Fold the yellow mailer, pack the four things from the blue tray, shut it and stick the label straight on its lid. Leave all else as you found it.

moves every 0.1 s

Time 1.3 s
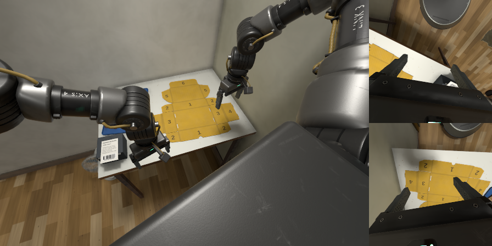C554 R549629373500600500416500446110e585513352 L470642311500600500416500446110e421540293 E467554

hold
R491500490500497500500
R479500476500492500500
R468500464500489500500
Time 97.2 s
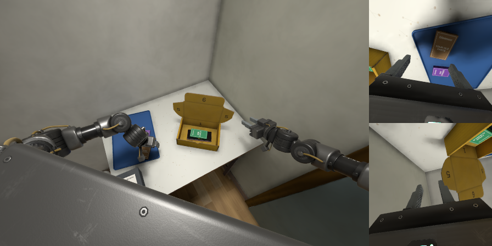C556 R580663364466549580408500460041e631594263 L449691342503596526401499513097e389614306 E518556

L473509482496499501497
hold
L500500500499500500497
L501500501
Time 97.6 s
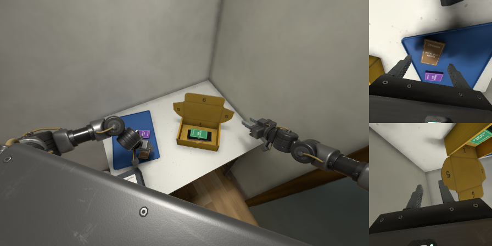C556 R580663364466549580408500460041e631594263 L445692339502597524401499512091e384612302 E518556

L501500500500500500497
hold
L499500499500500500497
hold
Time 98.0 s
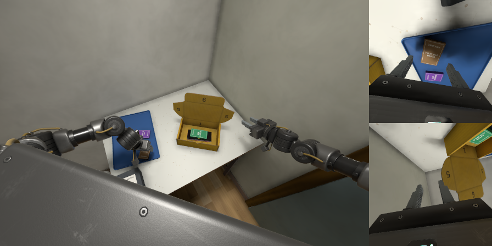C556 R580663364466549580408500460041e632594263 L445692339502597524401499512085e384612302 E518556

L500500501500500500497
hold
L501500500500500500497
hold
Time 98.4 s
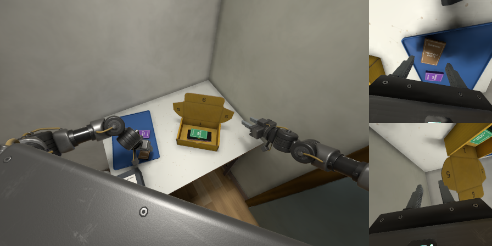C556 R580663364466549580408500460041e631594263 L445692339502597524401499512079e384612302 E518556

L500500500500500500497
hold
L499503500500500500497
L499510500
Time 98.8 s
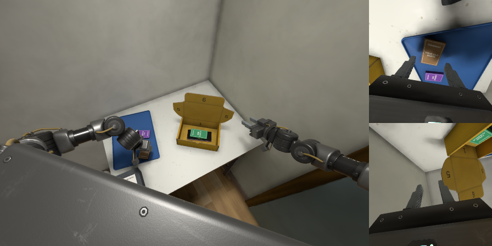C556 R580663364466549580408500460041e631594263 L444693339502597524401499512073e384612302 E518556

L498516500
L499518500
L499518500
L500518500
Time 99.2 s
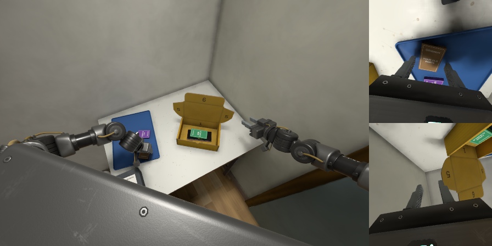C556 R580663364466549580408500460041e631594263 L444701339502597523401499512073e384614300 E518556

L500515500
L500508500
hold
L500500500
L500500500500500500497
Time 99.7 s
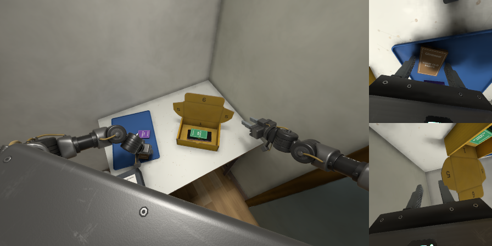C556 R580663364466549580408500460041e631594263 L444704339502597524401499512073e385615299 E518556

hold
hold
L500500500500500500497
hold
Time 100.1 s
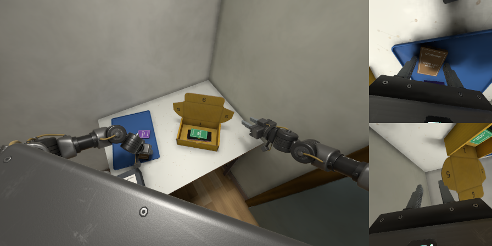C556 R580663364466549580408500460041e631594263 L444704339502597524401499512067e385615299 E518556

L500500499500500500497
hold
L500499500500500500497
hold
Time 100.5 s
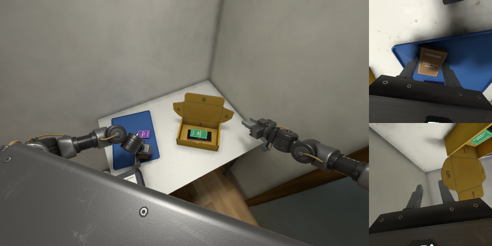C556 R580663364466549580408500460041e631594263 L444704339502597524401499512061e385615299 E518556

L500500500500500500497
hold
L500500500500500500497
hold
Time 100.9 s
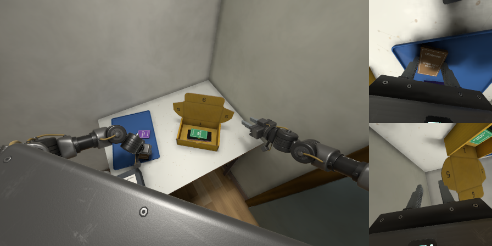C556 R580663364466549580408500460041e631594263 L444704339502597523401499512056e385615299 E518556

L500500500501500500497
hold
hold
hold
hold
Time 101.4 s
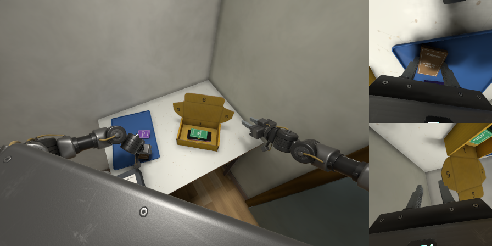C556 R580663364466549580408500460041e631594263 L444704339502597524401499512055e385615299 E518556

L501478501500502500500e496491509
L504459503500504500500
L510457509501510500500
L517472511502515501500
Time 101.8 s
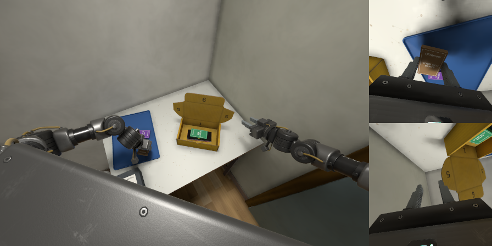C556 R580663364466549580408500460041e631594263 L447691341505597525402499521055e384611303 E518556

L521483515503519501500
L522490515503520500500
L522494515502519500500
L522494514502519500500
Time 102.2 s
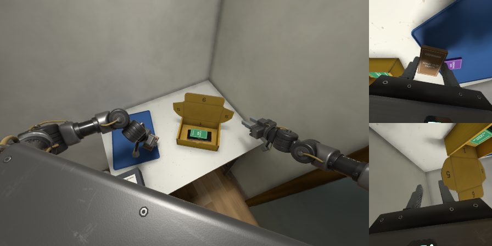C556 R580663364466549580408500460041e631594263 L456687347511596526412498547055e388611308 E518556

L522494514503520500500
L521494514503520500500
L521494513503519501500
L522493514503519500500
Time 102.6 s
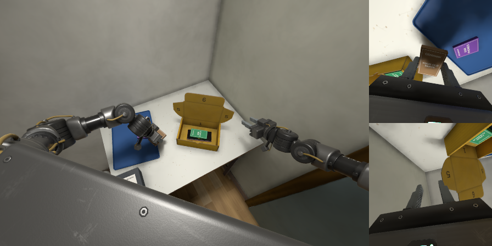C556 R580663364466549580408500460041e631594263 L464684352518595526428495569055e392610313 E518556

L523494513503519500500
L526495513502519500500
L532496512502519501500
L538497511501520501500
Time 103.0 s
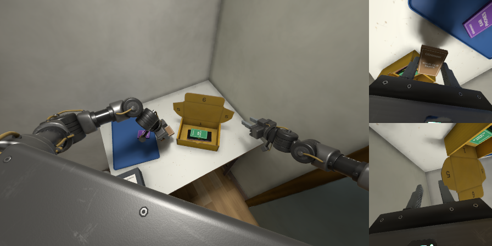C556 R580663364466549580408500460041e632594263 L476683357524594523449492586055e399610318 E518556

L545498510500520501500
L547499509500519501500
L548500509500519501500
L549500509500520501500
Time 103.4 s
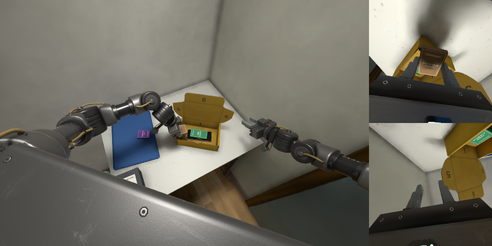C556 R580663364466549580408500460041e631594263 L495683361528595516475492596055e416610326 E518556

L549499509500520502500
L548499508500520502500
L548502509499519502500
L545506508498518502500
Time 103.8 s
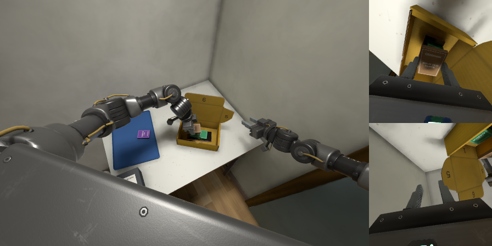C556 R580663364466549580408500460041e631594263 L515683365529596506502493600055e437606333 E518556

L532518506496513503500
L516531503494506504500e553489500
L505536501495502504500e550492496
L501529501497501503500e538496493
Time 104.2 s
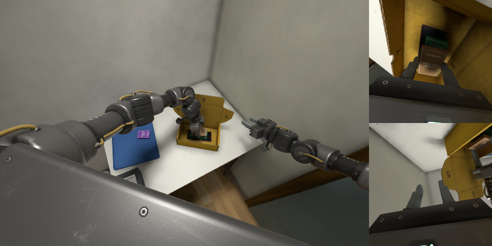C556 R580663364466549580408500460041e631594263 L521695366524597497512500599055e460602333 E518556

L499520501499500502510e522500492
L498509501e507501496
L499503500
hold
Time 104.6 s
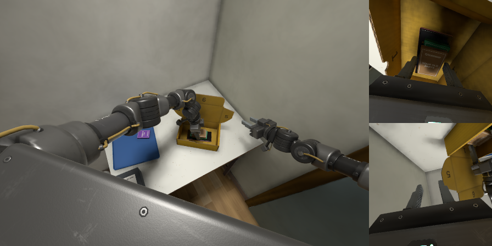C556 R580663364466549580408500460041e631594263 L521698366523597497512501599065e466602331 E518556

hold
hold
L500483499502500498500
L499466500505500496500e452508508
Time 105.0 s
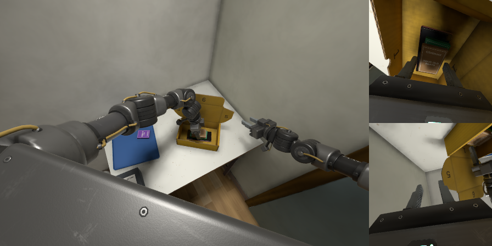C556 R580663364466549580408500460041e631594263 L521694366524597498512499599065e462602332 E518556

L488459501507500495500
L474465502507499494500
L460476502506499494500
L452488502505499494500
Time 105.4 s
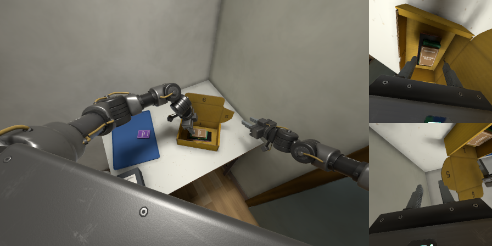C556 R580662364466549580408500460041e631594263 L511682367532595508511488599065e438605334 E518556

L448496502504499495500
L446499503504498495500
L446499503504498495500
L445499502504498495500
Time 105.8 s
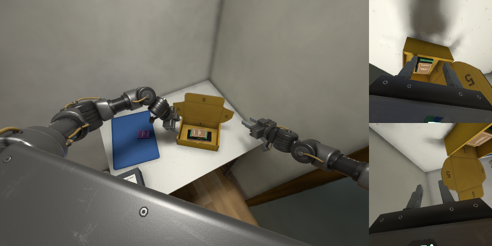C556 R580663364466549580408500460041e631594263 L489681368538591514507482598065e413606329 E518556

L446500502502499495505
L447502501501498496500
L448506501498498496500
L448511499494498497500
